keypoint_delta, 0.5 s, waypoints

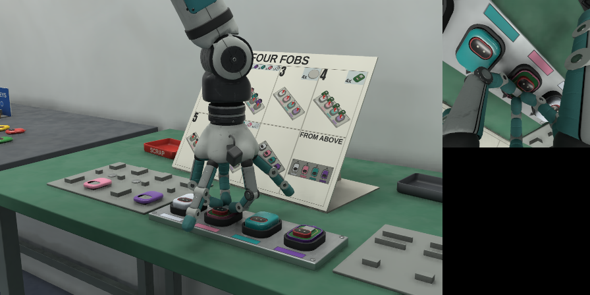R 8 312 819, 0 100 0, -67 0 75, 15, tips 0 -15 133, 113 -37 129, 9 12 133, -9 13 133, -113 -36 129. Base. Camera 1138, 0 24 97, 100 1 0

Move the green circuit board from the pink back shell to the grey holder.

R500484500489500510509500488t500504497i493502506m498496497r502497498l506502505 B500500500
